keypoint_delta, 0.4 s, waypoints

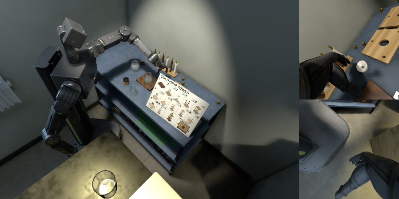R -553 1513 556, -61 78 15, 78 62 -8, 81, tips 13 -10 103, 18 89 104, 3 90 105, -11 90 102, -24 88 86. L 156 1056 1152, -1 100 0, -90 0 -44, 71, tips 13 3 104, 19 -80 105, 5 -81 106, -8 -34 53, -18 -33 48. Base. Camera 1952, 3 78 63, 100 -4 0

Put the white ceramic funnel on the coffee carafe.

R500500500500500500500500500t500500500r500500500 L556558506497501499506500500t500501500i500500500m500500500r500500503l501500501
